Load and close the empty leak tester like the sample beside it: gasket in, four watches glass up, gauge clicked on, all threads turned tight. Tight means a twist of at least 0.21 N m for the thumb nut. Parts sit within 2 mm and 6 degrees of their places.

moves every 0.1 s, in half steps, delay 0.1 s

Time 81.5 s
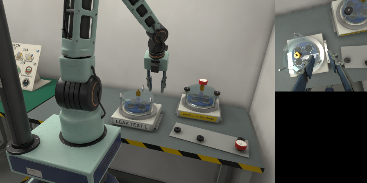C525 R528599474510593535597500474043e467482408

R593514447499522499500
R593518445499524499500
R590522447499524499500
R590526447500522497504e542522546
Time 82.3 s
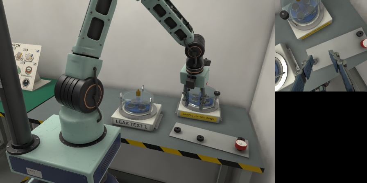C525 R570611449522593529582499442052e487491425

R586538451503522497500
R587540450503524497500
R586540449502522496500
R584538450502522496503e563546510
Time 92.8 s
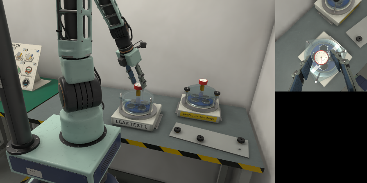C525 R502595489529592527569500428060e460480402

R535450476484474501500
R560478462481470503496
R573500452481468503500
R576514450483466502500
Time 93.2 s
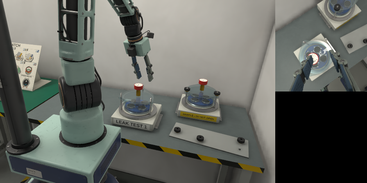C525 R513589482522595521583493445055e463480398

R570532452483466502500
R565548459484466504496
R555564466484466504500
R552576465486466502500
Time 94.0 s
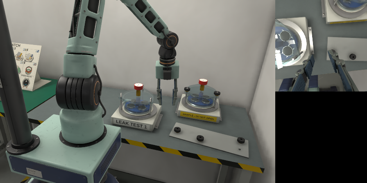C525 R538616465507599508600493495046e471491434

R547574468491468505500
R544570471491468505500
R535556476494474505500
R525540483496482504497
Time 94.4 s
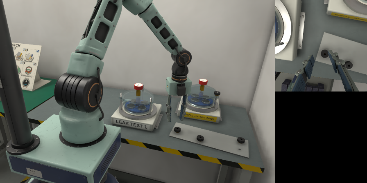C525 R548632458500600502598499519046e486500443

R513520491
hold
hold
R499498499500500500500
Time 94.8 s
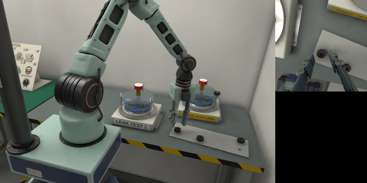C525 R549633458501600501598499522043e488502444

hold
R500500500
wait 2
R500516500
R501530501
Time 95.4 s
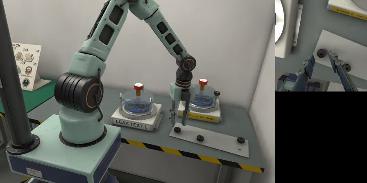C525 R549634458500600501598499522043e489502444

R501534501
R500530500
R499520499
hold
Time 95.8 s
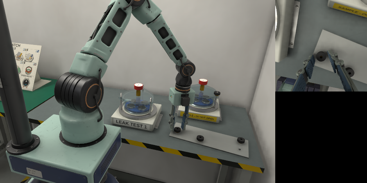C525 R549640458500600501598500522043e492506446

hold
R500500500500500500475
hold
hold
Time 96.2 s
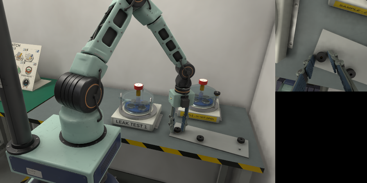C525 R549641458500600501598500522032e492506446

hold
hold
hold
hold
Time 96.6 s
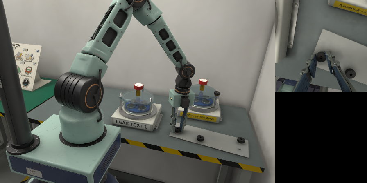C525 R549641458500600501598500522028e492506446

hold
R498482504500496500500
R494462511500492500500
R480448526500482500500
R469444540500472500500
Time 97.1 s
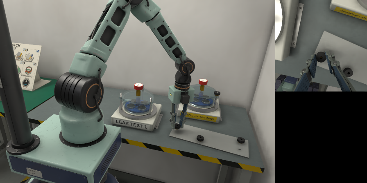C525 R547634461500600501596499529028e488502444

R463440548499466499500e448472488
R459436553500462500500e450474486
R458436555499462501500
R461436555499462501500
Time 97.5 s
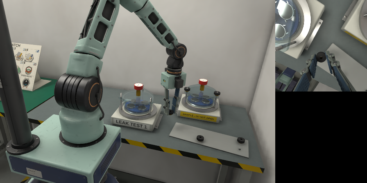C525 R539620471501600501585499553028e477496441

R461434555500462500500
R459436553501462501500
R458440555500460503500
R458446558499462501500
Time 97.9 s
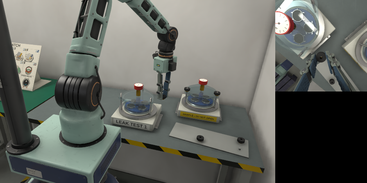C525 R530606483500600501565499576028e471492436

R455456560500462500500
R450468564500462500500
R449480569500462500500
R447492573501462501500
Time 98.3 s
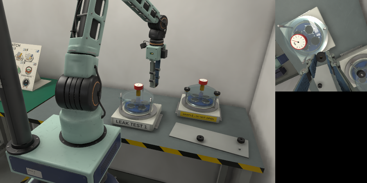C525 R518598499501600500538499592028e468492437

R449500569501464501500
R454504559501468501500
R469512540500474500500
R486518521500482500500
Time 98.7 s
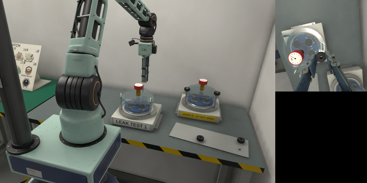C525 R510600510501600500517500599028e467495442

R495514507501492501500
hold
hold
hold
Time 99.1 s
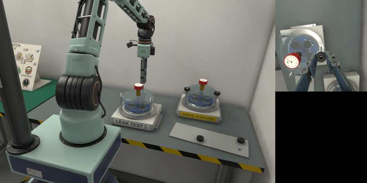C525 R510601510500600501515499599028e467495443

R501510501e494504508
R500520500
R500520500
R501514499
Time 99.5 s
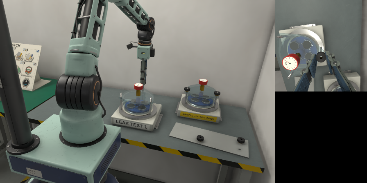C525 R510604510500600501515499599028e467496445

R500514500
R500516500
R500518500
R500518500
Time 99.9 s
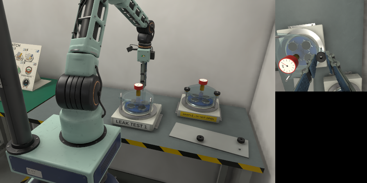C525 R510608510500600501515499599028e467497446

R500512500
hold
hold
R500502500501530499500
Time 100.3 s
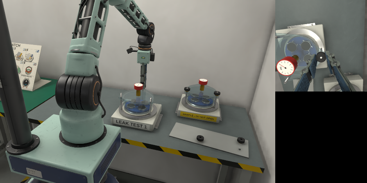C525 R510609510500600501515500599028e467497446

R500502500501564499500
R500502500501588499500
R500502500500600500500
R500502500500606500500e471510516
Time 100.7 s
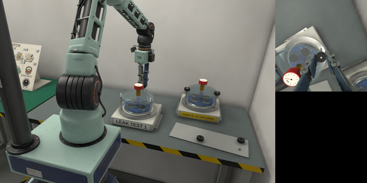C525 R510609510500600501568499574028e464498448

R500502500500608500500
R500502500500608500500
R500502500500608500500
R499502501500606500500e468516518
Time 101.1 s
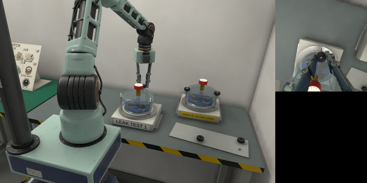C525 R510609510500600501600500503028e458500451

R499502501500608500500
R499502501500606500500
R499502501500606500500
R499502501500608500500e468522521
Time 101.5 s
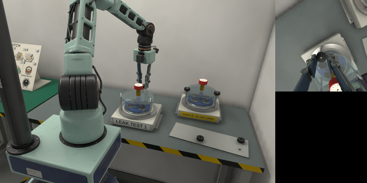C525 R510609510500600501565501424028e452503454

R499502501500608500500
R499502501500606500500
R499502501500606500500
R499502501500606500500e469530523
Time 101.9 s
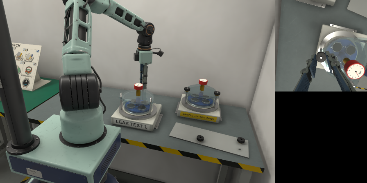C525 R509609510500600501501501400028e446508458

R499502501500606500500
R499502501500604500500
R500502503500604500500e476532522
R500502503500606500500
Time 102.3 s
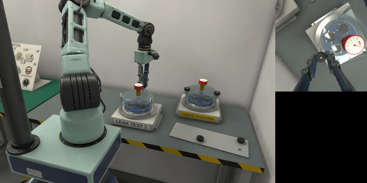C525 R509610510500600501429500429028e440515463

R500502503500606500500
R500502503501606501500e478536520
R500502503501606501500
R500502503500606500500
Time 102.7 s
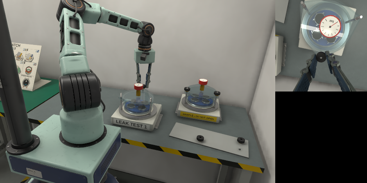C525 R509610510500600501400499501028e435522467

R500502503500606500500
R500502503500606500500e485536516
R501502501500602500500
R501502501500576500500
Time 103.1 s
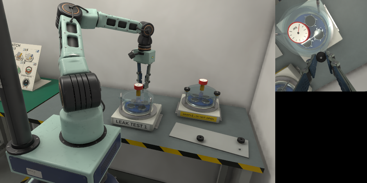C525 R509610510500600501435499576028e432528470

R501502501500546500510
R501502501500522500508
R500502500500508500500
hold
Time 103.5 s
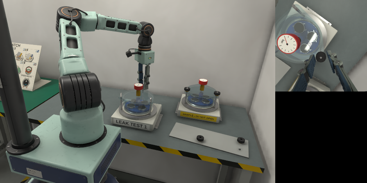C525 R509610510500600501448499585036e431530470

hold
hold
R500498500500468500500e501496499
R500498500500436500500
R500498500500414500500
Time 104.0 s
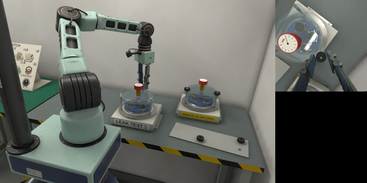C525 R509610510500600501435499576036e432528470

R500498500500402500500e513470488
R500498500500398500500
R499500501500396500500
R500500500500396500500e516470485
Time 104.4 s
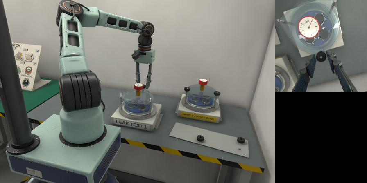C525 R509610510499600501400499503036e435521467

R501500499500398500500
R500500500500398500500
R500500500500396500500e521470481
R500498500500396500500
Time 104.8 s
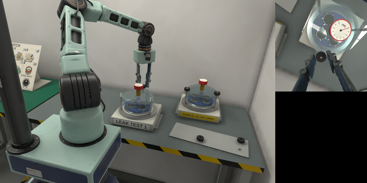C525 R510610510499600501427500432036e440515463

R499500501500396500500
R500500500500396500500e522474483
R500500500500396500500
R500500500500396500500
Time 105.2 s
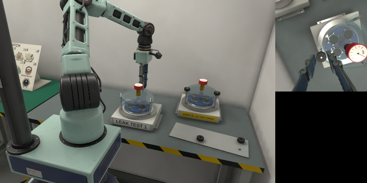C525 R509610510500600501487501401036e445509459

R500498500500396500500e526478481
R500498500500396500500
R500500500500396500500
R501500499500398500500e526482484
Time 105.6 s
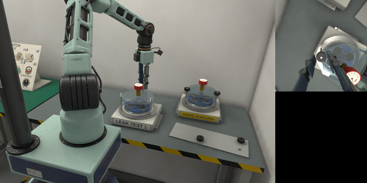C525 R509609511500600501561501420036e451504455

R500500500500398500500
R499500501500398500500
R500500500500396500500e526486484
R500500500500396500500
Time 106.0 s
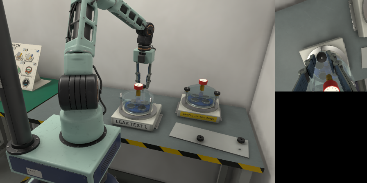C525 R509609511500600501599500485036e457501452

R500500500500396500500
R501500499500396500500e525490488
R501498499500398500500
R500500500500396500500
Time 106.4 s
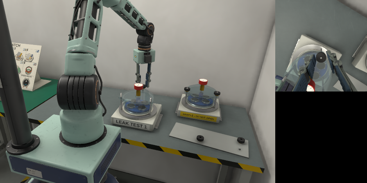C525 R510609510500600501580499560036e463498448

R500500500500398500500
R500500500500396500500
R500500500500396500500e519496491
R500500500500396500500
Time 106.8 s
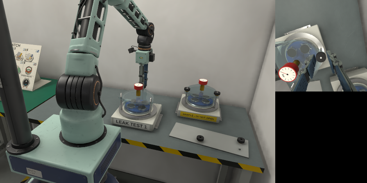C525 R510609510501600501515499599036e468497446

R499500501500396500500
R500500500500398500500
R500500500500402500500
R500500500500426500500
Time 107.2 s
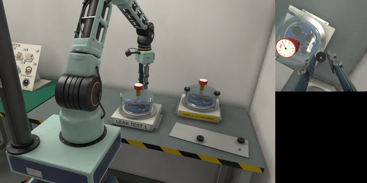C525 R510609510501600501441499581036e473496443

R500500500500454500500
R500500500500478500500
hold
hold
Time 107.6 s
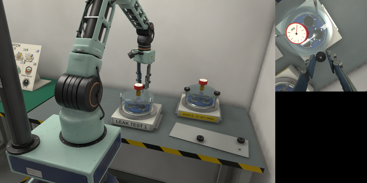C525 R510609511501600501419500559036e474496443

R501500499500502500482
hold
hold
hold
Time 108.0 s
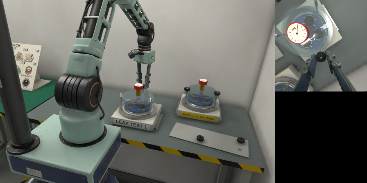C525 R510609510501600501420500560029e474496443

hold
hold
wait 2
R500500500500530500500
R500500500500564500500
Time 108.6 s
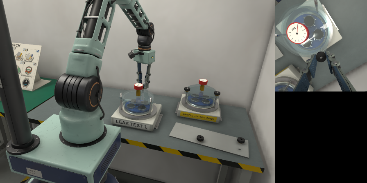C525 R510609510501600501425500566029e474496443

R500500500500586500500
R500500500500598500500
R499500501500602500500
R499500501500604500500
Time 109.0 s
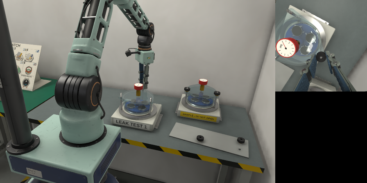C525 R510609510501600501486499599029e470497445

R499500501501604501500e474506513
R499500501501604501500
R499500501500602500500
R499500501500604500500
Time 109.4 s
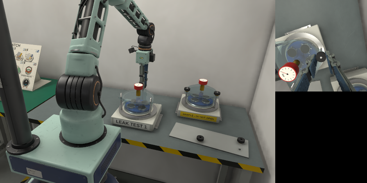C525 R510609510500600501551499586029e465498447

R499500501500604500500
R499500501500604500500e471510516
R499500501500604500500
R499500501500602500500
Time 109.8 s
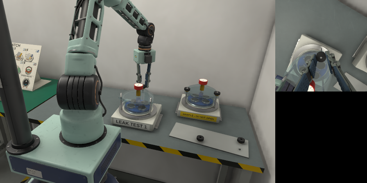C525 R510609510500600501597500524029e460500450

R499500501500602500500
R500500503500604500500
R500500503500606500500e468518521
R500500503500604500500
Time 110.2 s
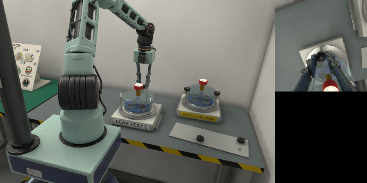C525 R509610510500600501586501449029e454502453

R500500503500604500500
R500500503500604500500
R500500503500604500500e471524519
R500500503500604500500
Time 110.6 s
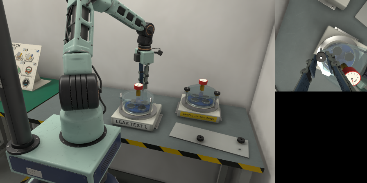C525 R509610510500600501516501401029e448507457

R501500501500604500500
R501500501500602500500e471528521
R501500501500604500500
R501500501499606499500
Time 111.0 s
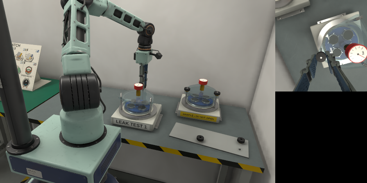C525 R509610510499600501450501413029e442512461

R501500501499604499500
R500500500500604500500e477532519
R500500500500604500500
R500500500500604500500
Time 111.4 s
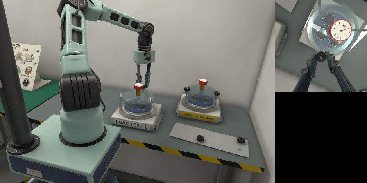C525 R509610510500600501401500483029e437519465

R500500500500604500500e481534518
R500500500500604500500
R500500500500604500500
R500500500500600500500e487532515
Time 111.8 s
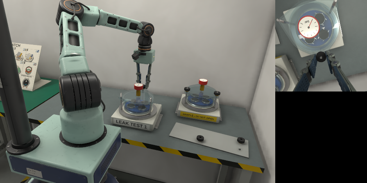C525 R509610510500600501413499549029e433525468

R500500500500576500500
R499500501500546500510
R499500501500522500507
hold
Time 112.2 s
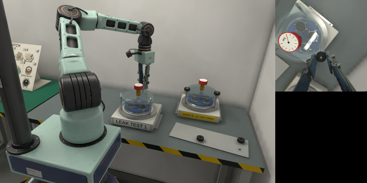C525 R509610510500600501446499584032e432529470

hold
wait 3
R501500499
hold
R501500499
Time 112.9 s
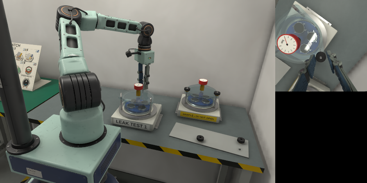C525 R509610510500600501447499585036e432529470

hold
hold
R500500500500470500500
R500500500500436500500e507484493
R500500500500412500500
